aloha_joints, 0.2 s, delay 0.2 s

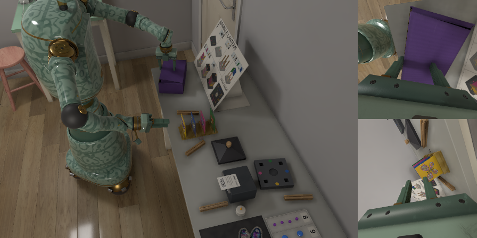R joints 77 78 -126 116 -41 -63 84, 470 -381 901, 97 8 -22, -23 31 -92, 30. L joints 67 15 -69 81 100 -119 -4, 507 62 877, -1 -1 -100, 98 -21 -1, 67. Torso joints 332. Base. Camera 483 -1364 1986, 3 68 -73, 99 -9 -4
[1.172, 0.261, -1.196, 1.405, 1.754, -2.074, -0.062, 0.61, 1.345, 1.353, -2.205, 2.020, -0.708, -1.106, 1.461, 0.27, 0.332, 0.000, 0.000, 0.000]

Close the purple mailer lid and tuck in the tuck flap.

[1.190, 0.211, -1.208, 1.278, 1.835, -2.116, -0.091, 0.60, 1.349, 1.373, -2.119, 1.685, -1.069, -0.751, 1.531, 0.27, 0.333, 0.000, 0.000, -0.001]
